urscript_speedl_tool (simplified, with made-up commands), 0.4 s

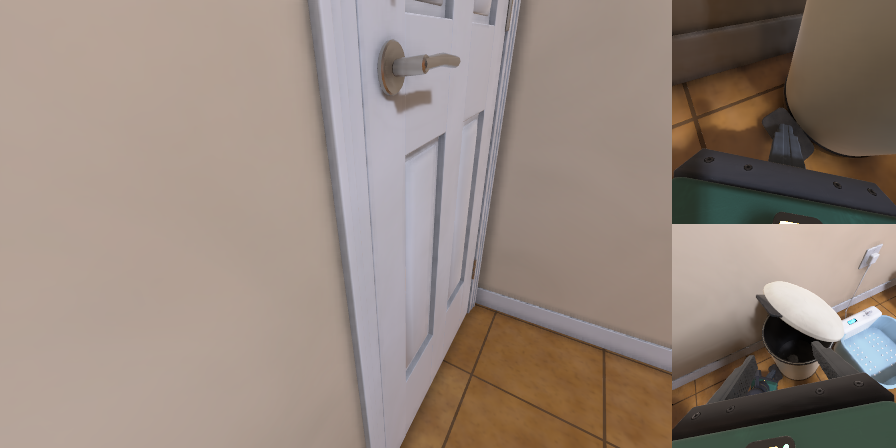R -610 411 -941, -35 74 57, 81 -5 58, 90. L -736 881 -922, -13 80 59, 98 0 21, 0. Base. Camera 929, -5 46 89, 99 12 0

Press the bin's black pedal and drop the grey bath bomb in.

right: speedl(in_tool([0.000, -0.001, 0.001, 0.00, 0.00, 0.00]), a=5)
right: rq_move(46)
left: speedl(in_tool([0.031, -0.003, -0.053, 0.00, 0.00, 0.00]), a=5)
left: rq_move(255)
set_base([0.000, 0.000, 0.000])
